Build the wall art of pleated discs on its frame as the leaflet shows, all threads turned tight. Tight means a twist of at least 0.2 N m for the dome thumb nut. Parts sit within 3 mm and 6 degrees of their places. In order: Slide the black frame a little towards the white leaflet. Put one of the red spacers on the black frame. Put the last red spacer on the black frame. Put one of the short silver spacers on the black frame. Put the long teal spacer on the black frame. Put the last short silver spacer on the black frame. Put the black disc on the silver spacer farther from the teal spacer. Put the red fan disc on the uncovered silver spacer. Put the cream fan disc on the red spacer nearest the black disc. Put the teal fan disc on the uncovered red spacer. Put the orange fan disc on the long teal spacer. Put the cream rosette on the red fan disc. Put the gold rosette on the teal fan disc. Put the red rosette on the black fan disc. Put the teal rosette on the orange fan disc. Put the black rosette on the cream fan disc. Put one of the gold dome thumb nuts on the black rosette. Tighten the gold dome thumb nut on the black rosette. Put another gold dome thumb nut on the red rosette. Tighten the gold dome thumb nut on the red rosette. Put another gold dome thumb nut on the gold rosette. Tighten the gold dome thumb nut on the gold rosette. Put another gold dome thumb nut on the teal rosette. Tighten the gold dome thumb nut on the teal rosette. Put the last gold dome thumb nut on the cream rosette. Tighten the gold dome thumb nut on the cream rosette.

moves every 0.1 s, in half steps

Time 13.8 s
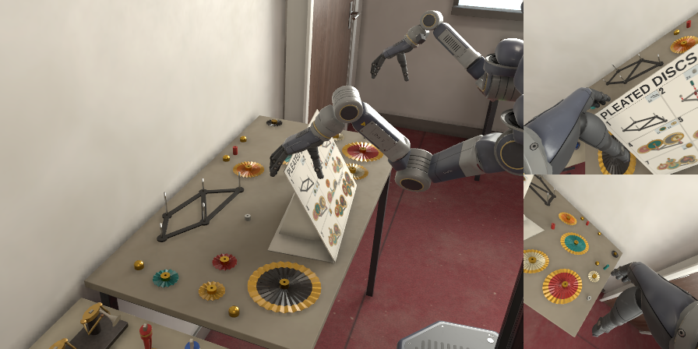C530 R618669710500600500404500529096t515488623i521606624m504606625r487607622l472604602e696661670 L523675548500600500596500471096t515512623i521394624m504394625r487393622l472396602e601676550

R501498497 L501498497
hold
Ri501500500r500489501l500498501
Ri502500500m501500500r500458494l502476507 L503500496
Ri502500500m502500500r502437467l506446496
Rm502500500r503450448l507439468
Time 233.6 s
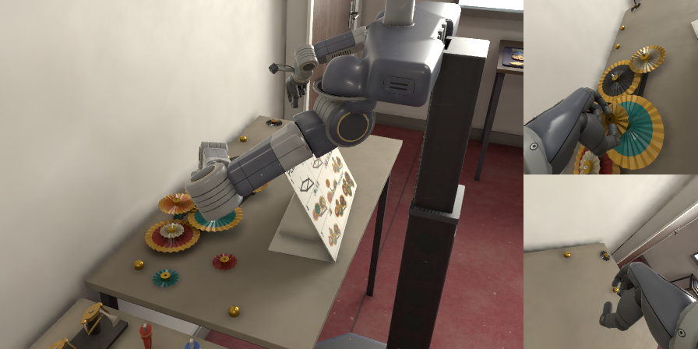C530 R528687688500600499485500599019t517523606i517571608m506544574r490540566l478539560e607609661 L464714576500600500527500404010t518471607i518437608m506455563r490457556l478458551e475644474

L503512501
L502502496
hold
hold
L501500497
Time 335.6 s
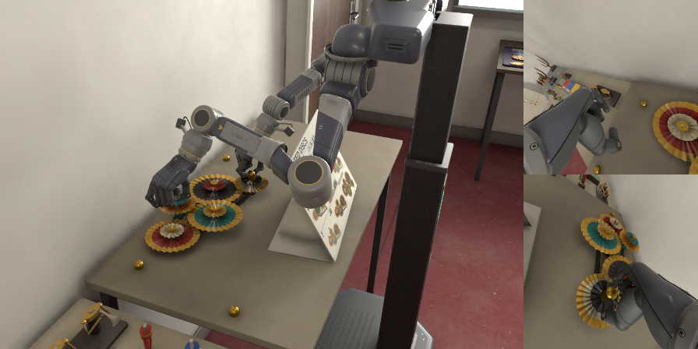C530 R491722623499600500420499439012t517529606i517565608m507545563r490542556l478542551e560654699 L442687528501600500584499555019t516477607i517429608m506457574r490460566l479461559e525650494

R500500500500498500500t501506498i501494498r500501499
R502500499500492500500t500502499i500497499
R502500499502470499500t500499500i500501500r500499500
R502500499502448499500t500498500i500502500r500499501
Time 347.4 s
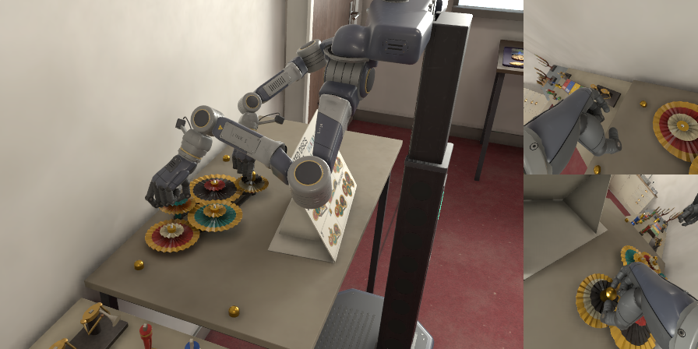C530 R491722622500600500489500401014t517526607i518565608m507544574r490541566l478539560e546644695 L442687528501600500584499555019t516477607i517429608m506457574r490460566l479461559e525650494

Rt501508497i501493496m500500498r500500498l501501498
R504500502501502502500t502515494i503487492m500500497r500500497
R504498502501504502500t502517493i503484491m500500497l501500497
R503498501500504500500t502517493i503482491m500500497r500500497l500500497
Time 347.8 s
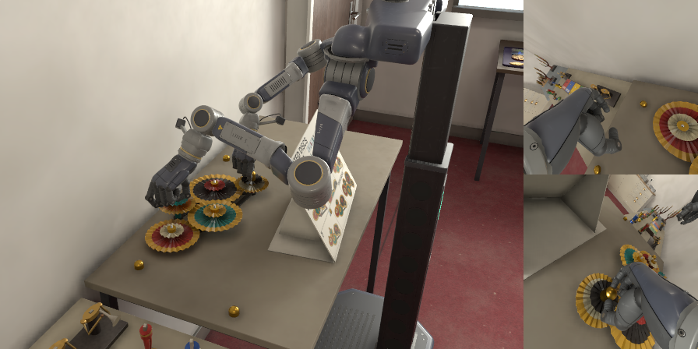C530 R491722622499600500486500401012t517528606i518565607m507544572r490541564l479540558e546644696 L442687528501600500584499555019t516477607i517429608m506457574r490460566l479461559e525650494

Rt502518492m500500497r500500497
R503498501500502500500m500500497r500500497l500500498
R507500500500514500500m500500497r500500497l501501498
R508500502500538500500
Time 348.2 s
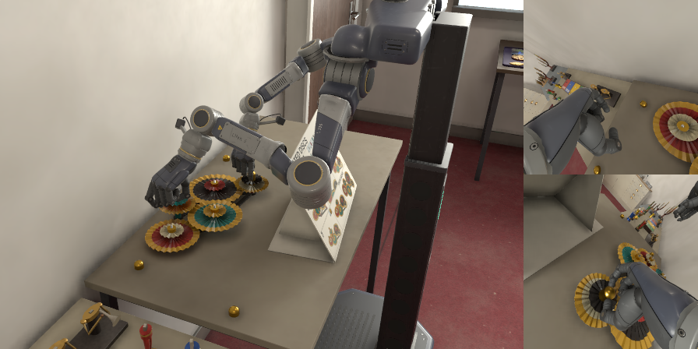C530 R490722622500600500482500402011t518528607i523564608m507544568r490540561l479540555e547644697 L442687528501600500584499555019t516477607i517429608m506457574r490460566l479461559e525650494

R507500503500556500500i498482489m500500497r500501497l500501498e504472521
R507500503500556500500
R504500502500548500500t506517492m500500497l500501498
R499500503500544500500i502482490m500501498r499501498
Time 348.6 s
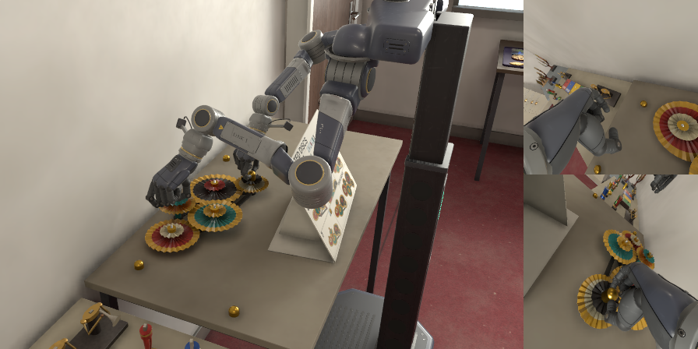C530 R492722622500600500444500417010t511529606i518565608m507544565r490541557l479541552e547638700 L442687527501600500584500555019t516477607i517429608m506457574r490460566l479461559e525650494

R499500503500542500500
R501500504498546501500
R499500506498544501500t510517491m500500499r500501499
R497498507500526500500
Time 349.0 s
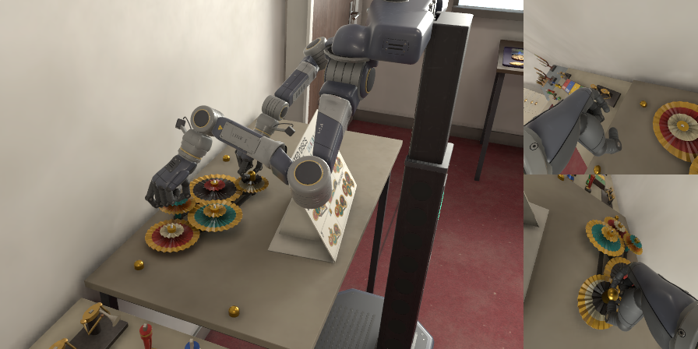C530 R492722622500600499422499438011t510529606i519565608m507545563r490542556l479542551e553646701 L442687528501600500584499555019t516477607i517429608m506457574r490460566l479461559e525650494

hold
Rt512517491
hold
hold
R503500501500500500500
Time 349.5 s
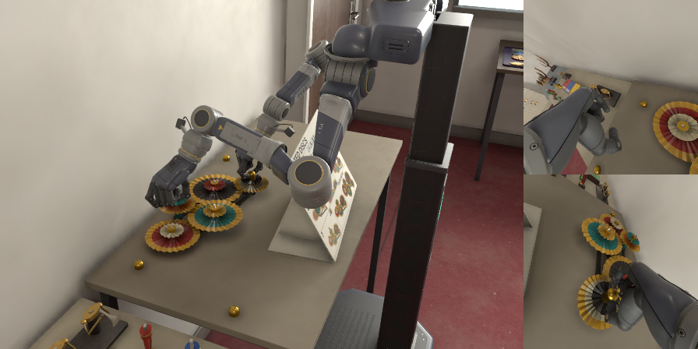C530 R492722622500600500420500440011t510529607i519565608m507545562r490543556l479542551e554647700 L442687528501600500584499555019t516477607i517429608m506457574r490460566l479461559e525650494

Rt513518491
hold
hold
R501498502t508513494i501487493
R499498503500506500500t503504499i500496499
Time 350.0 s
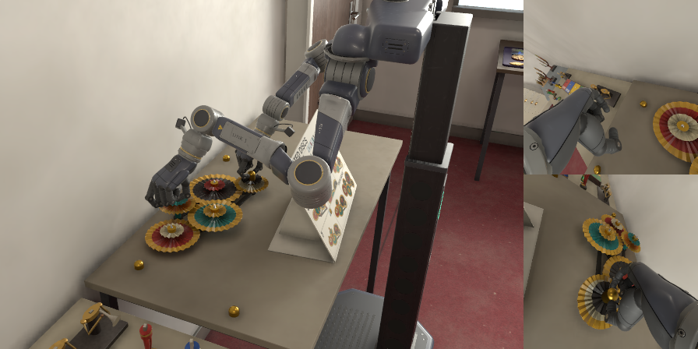C530 R492722622500600500421500439011t511529607i519565608m507545562r490543556l479542551e554646701 L442687528501600500584499555019t516477607i517429608m506457574r490460566l479461559e525650494

Rt500499500i500501500
R499498506501506502500t500497500i500502500
Rt499496501i500504500
Rt499495500i499505500m500500501r500500501
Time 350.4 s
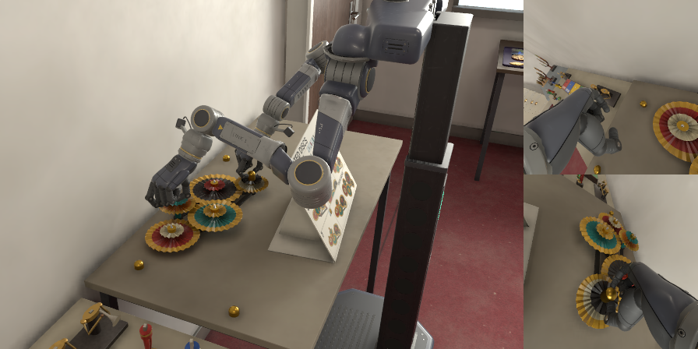C530 R491722622500600500419500441014t511527607i519566609m507545562r490543556l479542551e554648700 L442687528501600500584499555019t516477607i517429608m506457574r490460566l479461559e525650494

Rt503495500i499507499m500499505r500497503l500498503
Rt505496499i498504499m500498507r500498506l500498505
Rm500498507r500499504l500499504
Rt503500500m500500506r500500503l500500502
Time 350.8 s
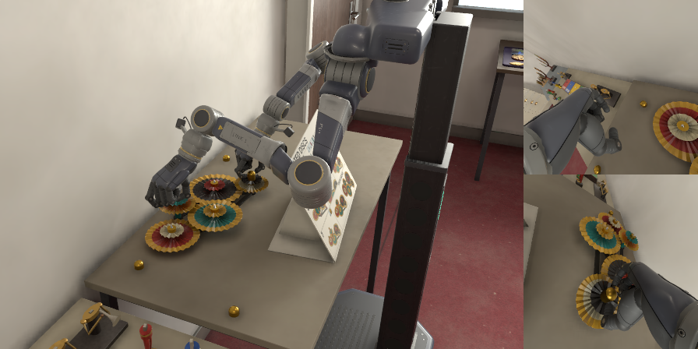C530 R491722622500600500419500441022t514521606i517573608m507543569r490540561l478540555e555648700 L442687528501600500584499555019t516477607i517429608m506457574r490460566l479461559e525650494

Rt502500500m500501505r500500502l500500502
Rr500500502
Rr500500502
Rr500500502l501500502
R503498501r500500502
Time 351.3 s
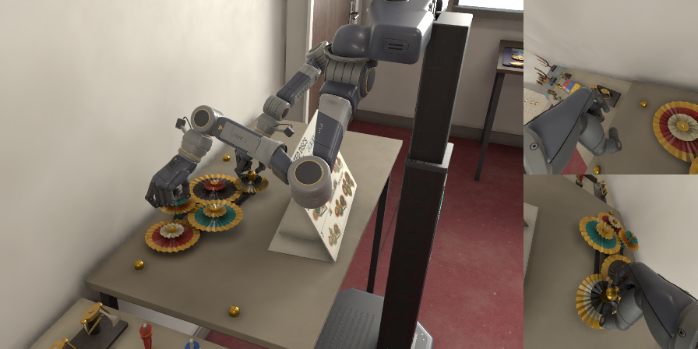C530 R491722622500600500419500441022t516521606i517573608m507544574r490540564l478540558e555648700 L442687528501600500584499555019t516477607i517429608m506457574r490460566l479461559e525650494

Rr500500502
R503494501l500500501
R503480501
R502460503
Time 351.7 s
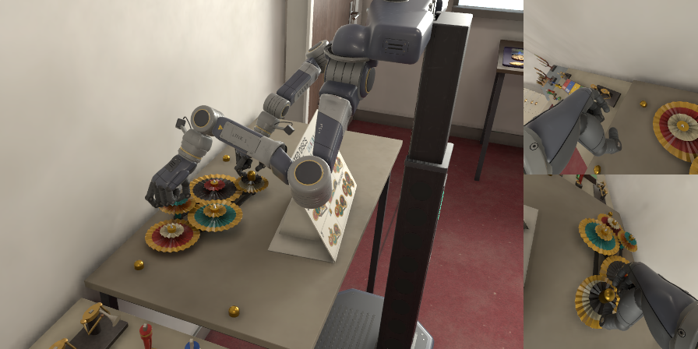C530 R491719622500600500419500441022t516521606i517573608m507544574r490540566l478539559e554647701 L442687528501600500584499555019t516477607i517429608m506457574r490460566l479461559e525650494

R502440513500506500500
R503432527500514500500e508472523
R501444545500526500500e521482525
R498462559500534500500e533496524
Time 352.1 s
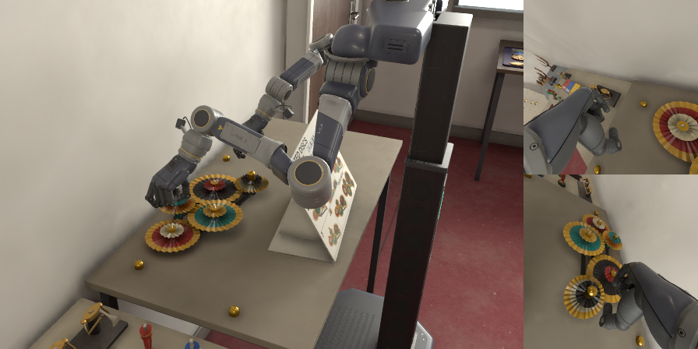C530 R491706630500600500411500454022t516521606i517573608m507544574r490540566l478539559e557642706 L442687528501600500584499555019t516477607i517429608m506457574r490460566l479461559e525650494

R497476564500536500500
R498486566500536500500
R500492565500538500500
R500496565500538500500
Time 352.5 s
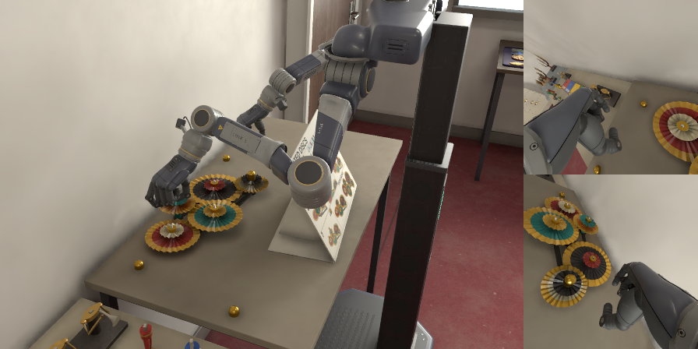C530 R490703644499600500402499481022t516521606i517573608m507544574r490540566l478539559e566645709 L442687528501600500584499555019t516477607i517429608m506457574r490460566l479461559e525650494

R499500563500536500500e528510506
R497502564500536500500e525508505
R498504566500536500500e524512501
R498506566500536500500e523514499
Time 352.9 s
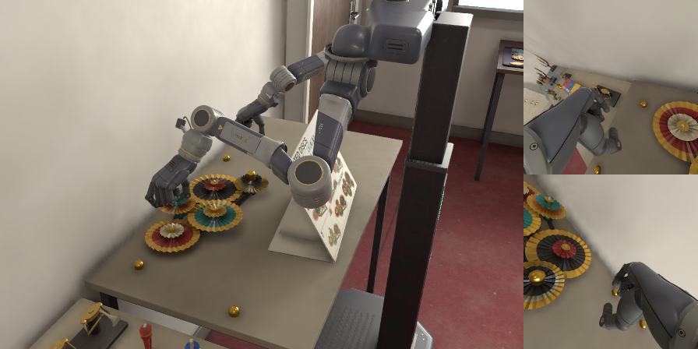C530 R489704658499600500400500509022t516521606i517573608m507544574r490540566l478539559e573648711 L442687528501600500584499555019t516477607i517429608m506457574r490460566l479461559e525650494

R498508566502536499500e518514498
R499508563502538499500e515514497
R499508563500538500500e514514496
R497510564501536502500e511512495
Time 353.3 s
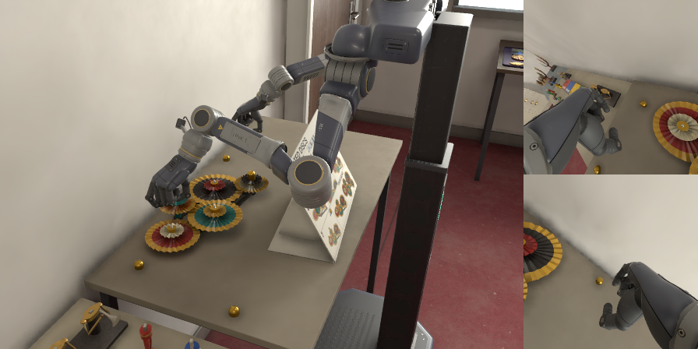C530 R488706673500600500407500537022t516521606i517573608m507544574r490540566l478539559e577651710 L442687528501600500584499555019t516477607i517429608m506457574r490460566l479461559e525650494

R498512566501536502500e508512494
R500512565500536500500e506512494
R500514565500538500500e500510493
R497516564500538500500
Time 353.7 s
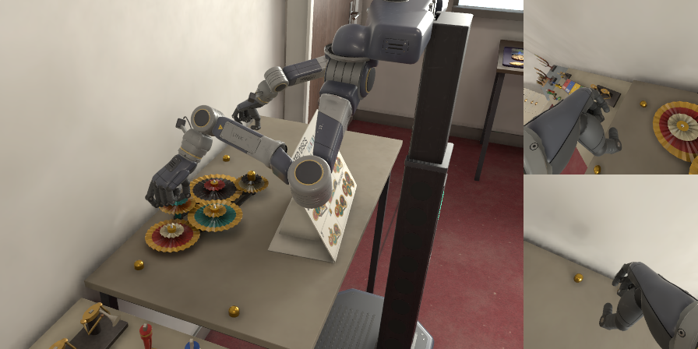C530 R487709687500600500421500561022t516521606i517573608m507544574r490540566l478539559e579653709 L442687528501600500584500555019t516477607i517429608m506457574r490460566l479461559e525650494

R496516563500536500500
R499518563500536500500
R499518563501536502500
R497518564503536501500e483502492
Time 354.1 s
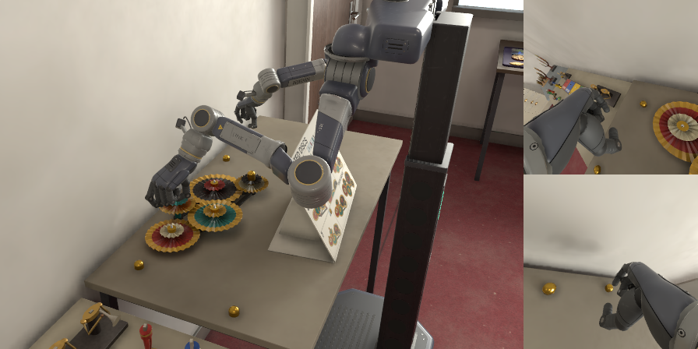C530 R486714701499600500441500581022t516521606i517573608m507544574r490540566l478539559e578656707 L442687528501600500584500555019t516477607i517429608m506457574r490460566l479461559e525650494

R497520564502536499500e477498494
R499522563500536500500e476500492
R498524559500534500500
R498524552501530502500
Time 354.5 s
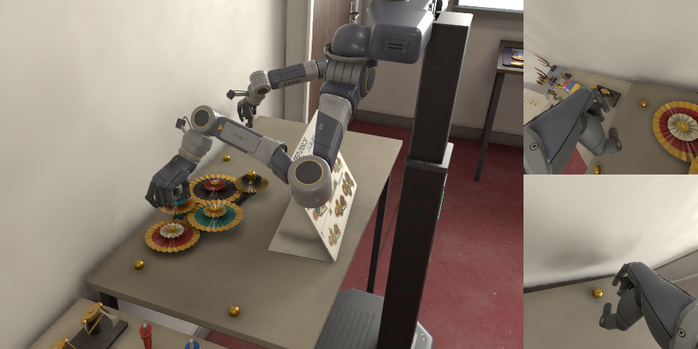C530 R485719715500600500465500594022t516521606i517573608m507544574r490540566l478539559e573656705 L442687528501600500584499555019t516477607i517429608m506457574r490460566l479461559e525650494

R501524538501522502500
R502520525500514500500
R502510513
R502502503500502500500
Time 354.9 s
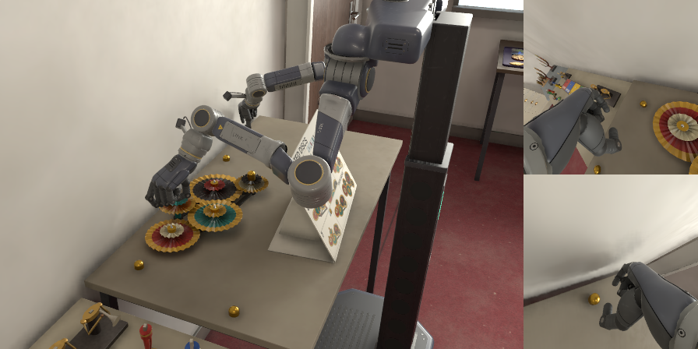C530 R485723720500600500473500596022t516521606i517573608m507544574r490540566l478539559e570657703 L442687528501600500584500555019t516477607i517429608m506457574r490460566l479461559e525650494

hold
hold
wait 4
R499510498
R496526498
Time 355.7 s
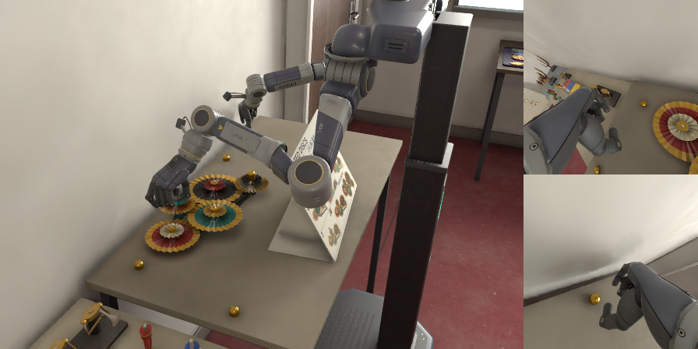C530 R485723720500600500473500596022t516521606i517573608m507544574r490540566l478539559e570657703 L442687528501600500584500555019t516477607i517429608m506457574r490460566l479461559e525650494

R495544496
R495554496
R498546497e483506485
R500534500501500502500e487502492
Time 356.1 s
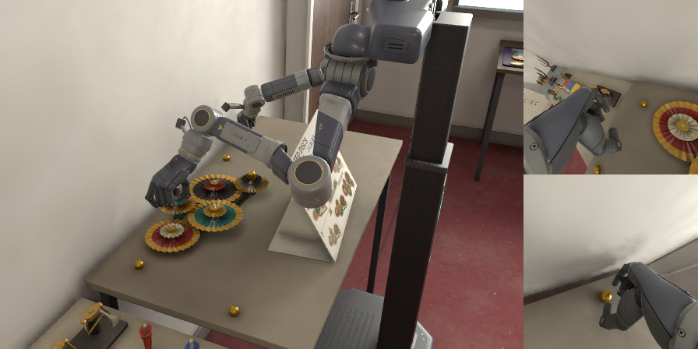C530 R483734719500600500473500596022t516521606i517573608m507544574r490540566l478539559e566659699 L442687528501600500584499555019t516477607i517429608m506457574r490460566l479461559e525650494

R503522501
R503514501
R503506501
hold
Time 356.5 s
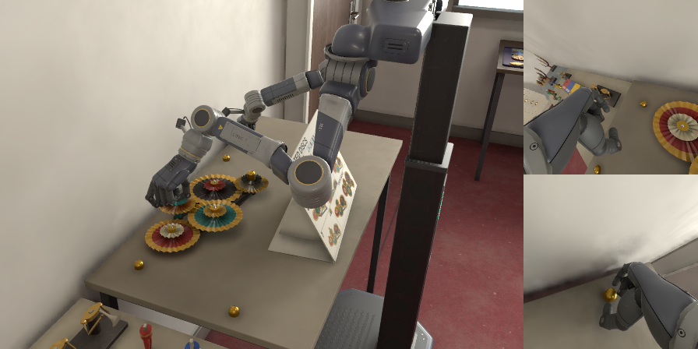C530 R483738719500600500473500596022t516521606i517573608m507544574r490540566l478539559e566660698 L442687528501600500584500555019t516477607i517429608m506457574r490460566l479461559e525650494

hold
Rt501504500i500496500
Rt501512500i501488500
Ri501488500
Rt501508500
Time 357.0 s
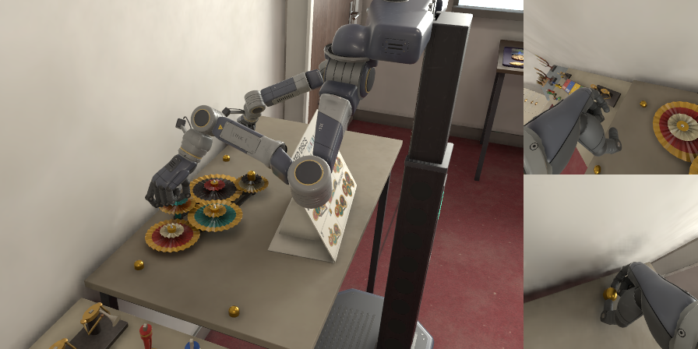C530 R483738719500600500473500596011t517528607i517565609m507544574r490540566l478539559e566660698 L442687528501600500584500555019t516477607i517429608m506457574r490460566l479461559e525650494

Rt500496499i500499499
Rt500499498i501496497m500500498r500500498l501500498
Rt500503497i501493496m500500497r500500497
Rm500500497l501500497
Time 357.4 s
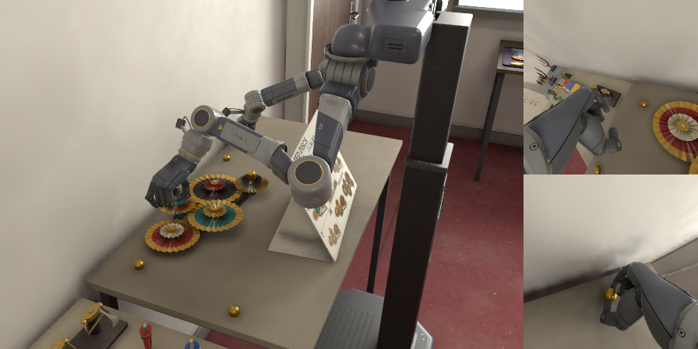C530 R483738719500600500473500596013t517526606i518564607m507544572r490540564l479540558e566660698 L442687528501600500584499555019t516477607i517429608m506457574r490460566l479461559e525650494

Rt501508497i502492497m500500497r500500497
Rm500500497r500500497l500500498
Rm500500497r500500497l500500498
Ri501491496m500500497r500500497l500500498
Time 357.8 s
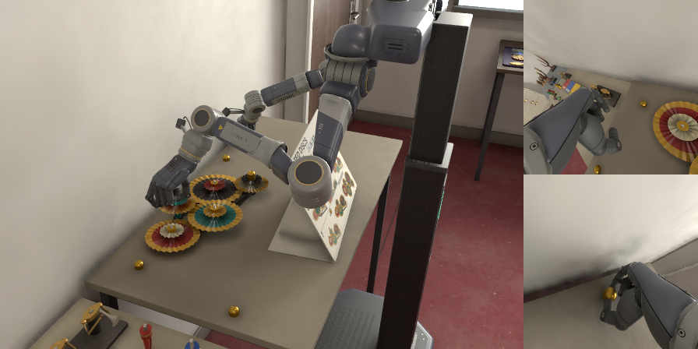C530 R483738719500600500473500596011t518528606i519564608m507544569r490540561l479540555e566660698 L442687528501600500584500555019t516477607i517429608m506457574r490460566l479461559e525650494

Rm500500497l500501498
R503496501m500500497r500501497l500501498
R503482498
R506466491500496500500i501490496m500501497l500501498
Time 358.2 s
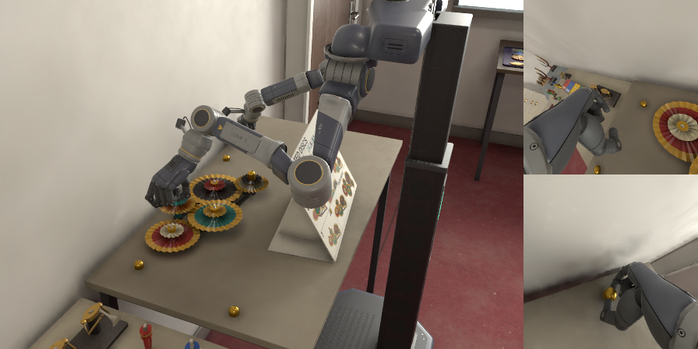C530 R483736719500600500473500596011t518528607i518564608m507544565r490541558l478541553e566660698 L442687528501600500584499555019t516477607i517429608m506457574r490460566l479461559e525650494

R515456471500484500500r500501499
R522454450499474498500
R521456434499468498500e538498518
R515460425500464500500t499506497r499501499e529494515
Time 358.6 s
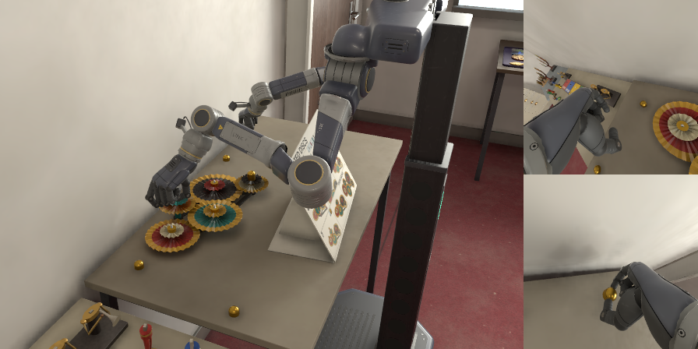C530 R486728711500600500460500592012t518528607i517564608m507545563r490542557l478541551e574660702 L442687528501600500584499555019t516477607i517429608m506457574r490460566l479461559e525650494

R508462421500464500500e517494511
R498466417500464500500e503494508
R490468416500464500500e489492505
R482470414499464498500e477488501
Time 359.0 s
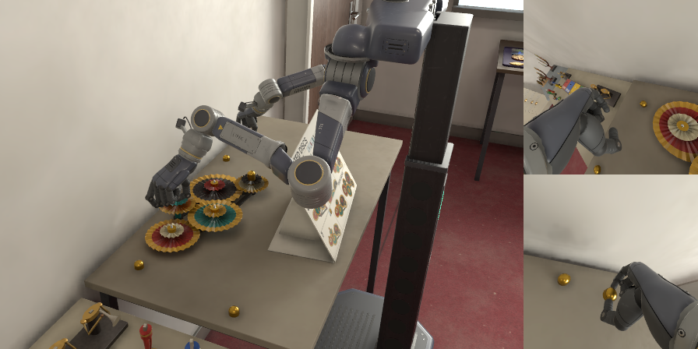C530 R486719690500600501434499575012t517528607i517564609m507545563r490542556l478541551e576658704 L442687528501600500584499555019t516477607i517429608m506457574r490460566l479461559e525650494

R473472412499462498500e465486497
R468476411498462501500e457486493
R461478408498464501500e448486486
R457480406498464501500e441486479
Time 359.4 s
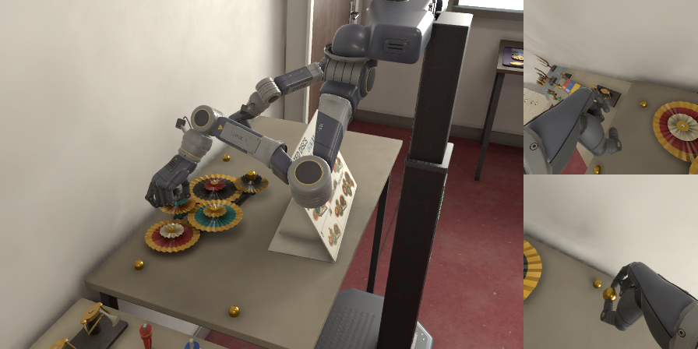C530 R480714673500600500417500556012t517528607i517564609m507545563r490542556l478541551e566655702 L442687528501600500584500555019t516477607i517429608m506457574r490460566l479461559e525650494

R454486405500464500500e437484474
R453490407500464500500e436484468
R451494408498466501500e437484463
R453498407498466501500e439484459
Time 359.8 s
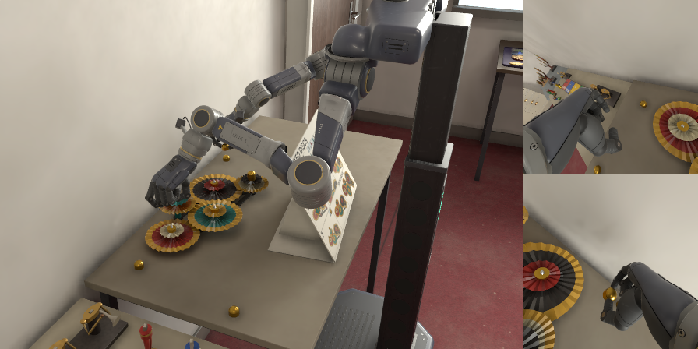C530 R468712650501600500404501528012t517528607i517564609m507545563r490542556l478541551e552652695 L442687528501600500584499555019t516477607i517429608m506457574r490460566l479461559e525650494

R457502406499464503500e443486454
R466510405499464503500e450490449
R480518412498468501500e464496452
R494526425498472501500e475502459
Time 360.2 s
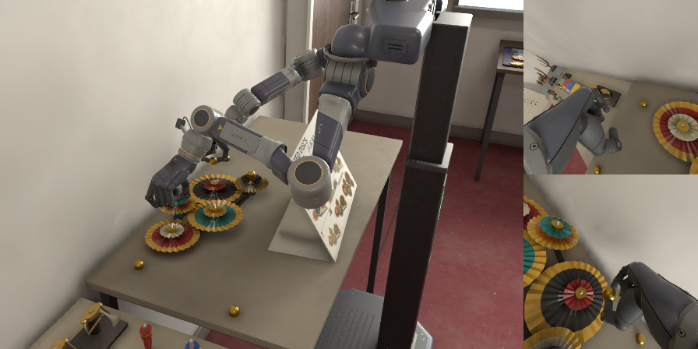C530 R460714631500600500400500505012t517528607i517564609m507545563r490542556l478541551e541649685 L442687528501600500584499555019t516477607i517429608m506457574r490460566l479461559e525650494

R506528448498478501500
R512526468500486500500
R510516486
R505504497499498503500
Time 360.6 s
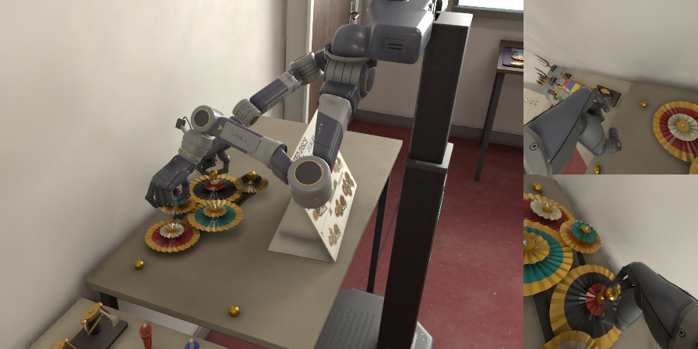C530 R461720620501600500400501490012t517528607i517564609m507545563r490542556l478541551e539651680 L442687528501600500584499555019t516477607i517429608m506457574r490460566l479461559e525650494

hold
hold
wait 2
R504500502
R506504501
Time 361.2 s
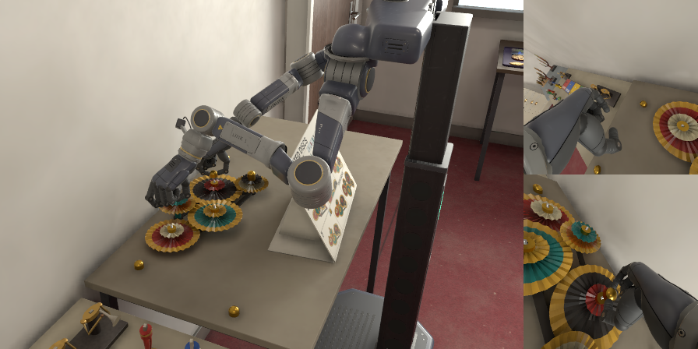C530 R461720620500600500400500490012t517528607i517564609m507545563r490542556l478541551e540651680 L442687528501600500584499555019t516477607i517429608m506457574r490460566l479461559e525650494

R506508501
R506510501
R503508501
R503506501500500500500
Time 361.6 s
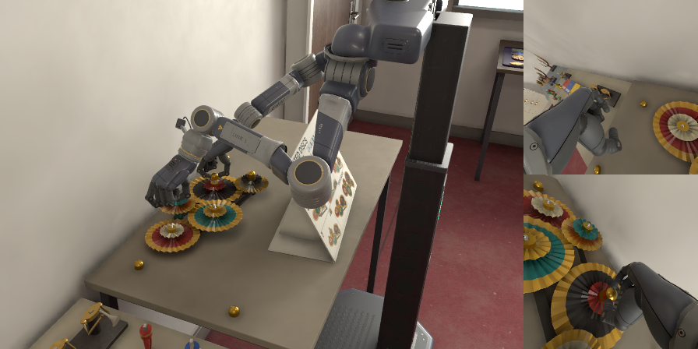C530 R461722620500600500400500490012t517528607i517564609m507545563r490542556l478541551e540652680 L442687528501600500584499555019t516477607i517429608m506457574r490460566l479461559e525650494

R503506501
R503504501
R503504501
R503506501
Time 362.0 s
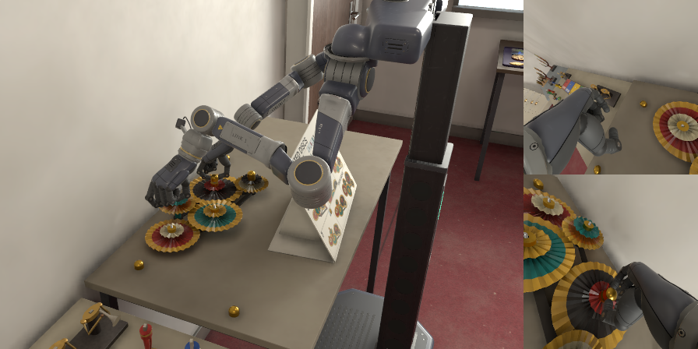C530 R461724620500600500400500490012t517528607i517564609m507545563r490542556l478541551e540653679 L442687528501600500584499555019t516477607i517429608m506457574r490460566l479461559e525650494

R503506501i502490495r500501500
R504504502
R504502502
hold
hold
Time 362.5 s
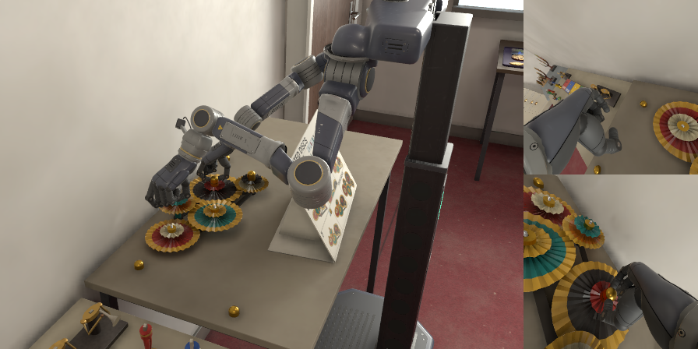C530 R461725620500600500400500490012t518528607i518564608m507545563r490543556l478541551e541653679 L442687527501600500584499555019t516477607i517429608m506457574r490460566l479461559e525650494

Re491490501
Re482476502
Re479470502
hold
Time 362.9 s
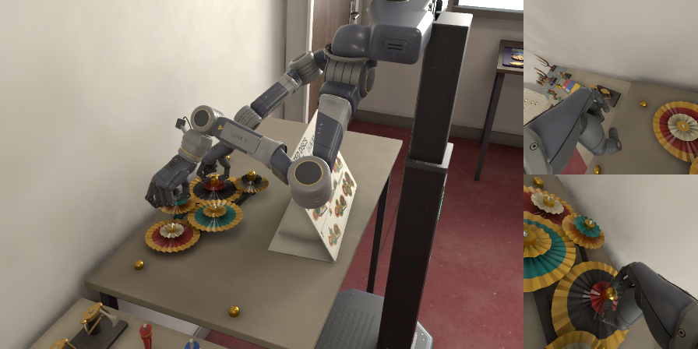C530 R461725620500600500400500490012t518528607i518564608m507545563r490543556l478541551e538649680 L442687528501600500584499555019t516477607i517429608m506457574r490460566l479461559e525650494

hold
hold
R504500502499536498500e492506477
R506502501499572498500
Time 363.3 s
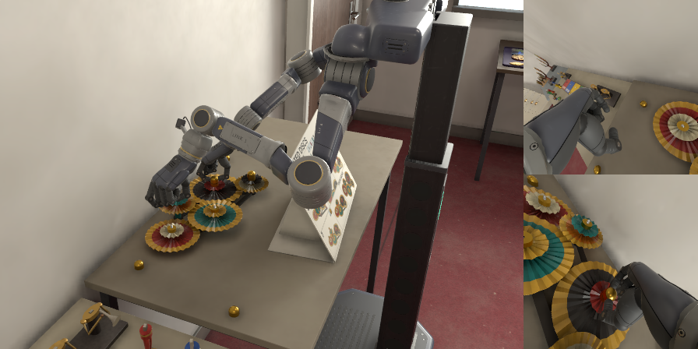C530 R461725620500600500400500501012t518528607i518564608m507545563r490543556l478541551e537649678 L442687528501600500584499555019t516477607i517429608m506457574r490460566l479461559e525650494

R506502501500586500500e482516433
R506500501502586499500
R506500501502586499500
R506502501500586500500
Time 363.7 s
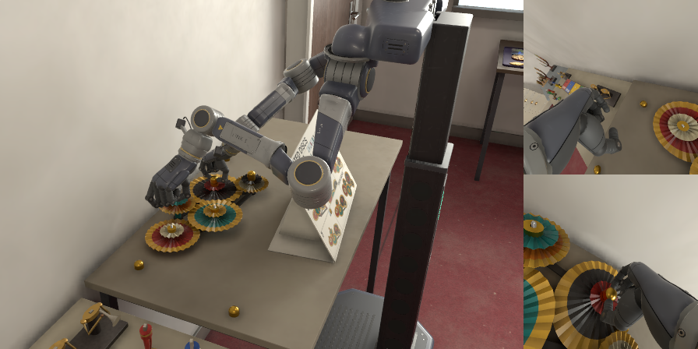C530 R462725620501600500421501561012t517528607i518564608m507545563r490543556l478541551e533652662 L442687527501600500584499555019t516477607i517429608m506457574r490460566l479461559e525650494

R506502501500584500500e479486396
R504502499500578500500
R504502499500550500500
R506500501500518500500
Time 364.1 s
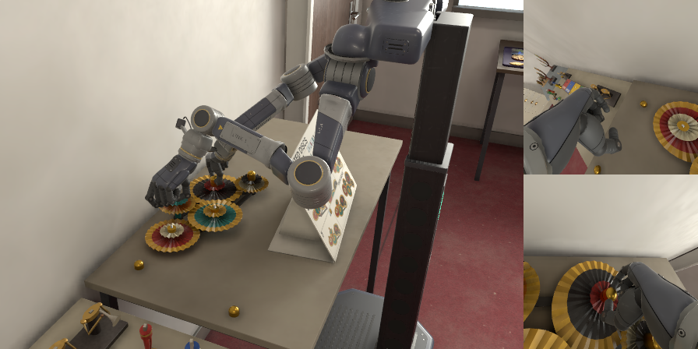C530 R462725620500600500463500593012t517528606i518564608m507545563r490543556l478541551e530649642 L442687527501600500584500555019t516477607i517429608m506457574r490460566l479461559e525650494

hold
hold
R504498502500500500500
hold
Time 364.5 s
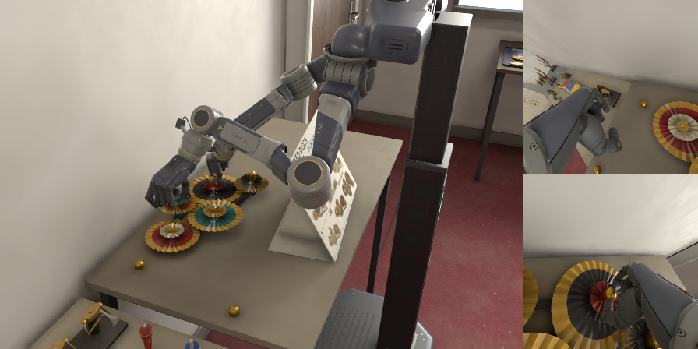C530 R462725620500600500465500594012t518528607i518564608m507545563r490543556l478541551e530648642 L442687528501600500584499555019t516477607i517429608m506457574r490460566l479461559e525650494

hold
hold
R504498502500500500500
hold
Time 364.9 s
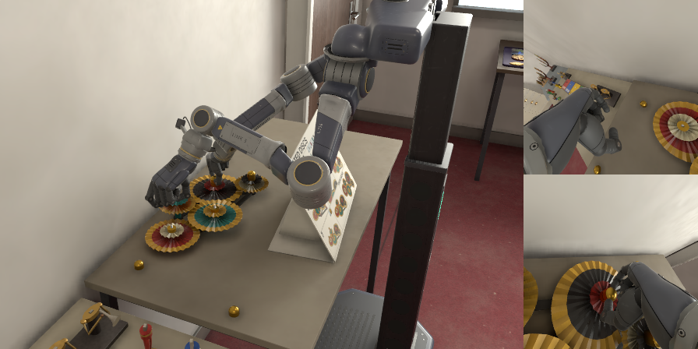C530 R462725620500600500466500594012t518528607i518564608m507545563r490543556l478541551e530648641 L442687528501600500584499555019t516477607i517429608m506457574r490460566l479461559e525650494

hold
Rt499505498i502489495
hold
R504498502498496501500t500503499i501494497
R503500501498492501500t500500499i499500500
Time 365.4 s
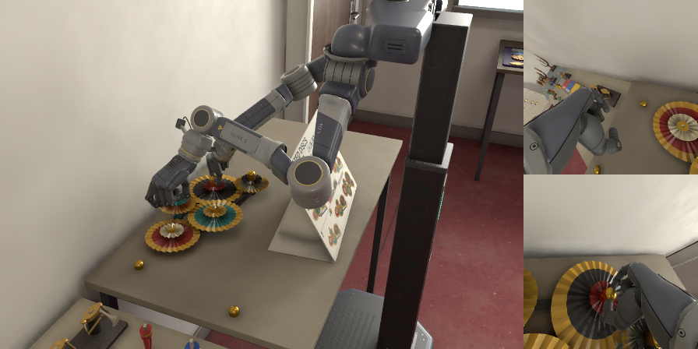C530 R462725620500600500465500594012t518528607i518564608m507545563r490543556l478541551e530648642 L442687528501600500584499555019t516477607i517429608m506457574r490460566l479461559e525650494

R503502501500472500500t499498500i499502500
R501502502500440500500t499497500i499503500
R499500503498418501500t499496500i500504500
R499498503498406501500t500496500i500505500m500499503r500499502l500499501e520508607
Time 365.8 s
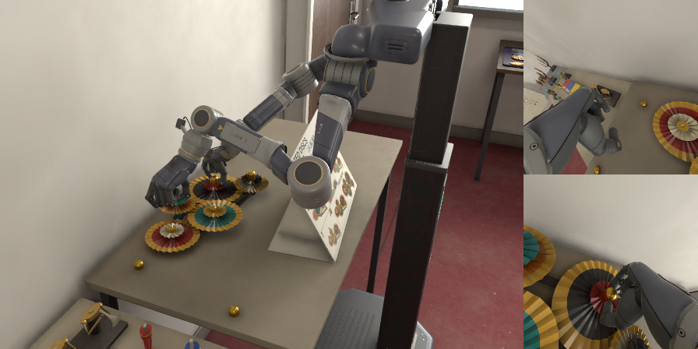C530 R462725620500600500432500573017t517525607i517568608m507545563r490543556l478541551e532652656 L442687528501600500584499555019t516477607i517429608m506457574r490460566l479461559e525650494

R501498502500400500500t500498500m500499506r500500504l500499504
R502498499500396500500i500502499r500499504l500499503e523490593
R500498500498398501500m499500506r500497504l501499505
R500498500498410501500m499500506r500497504l501499504e511474560
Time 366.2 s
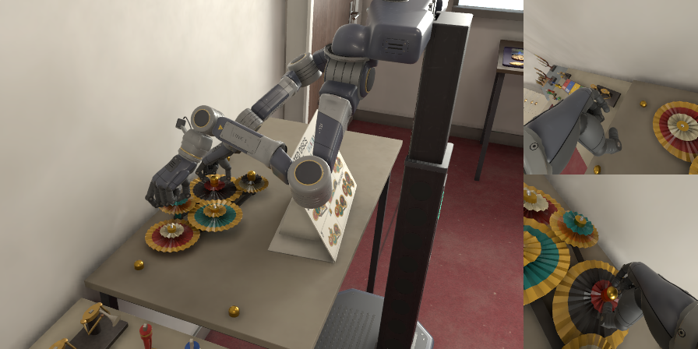C530 R462726620501600501400501497020t517522607i517571607m506544570r490540561l478540556e537650677 L442687528501600500584499555019t516477607i517429608m506457574r490460566l479461559e525650494

R500498500497420499500l501499504
R498498501497432499500r500500502
R497496502498444501500r500500502
R498496501500450500500l500500501
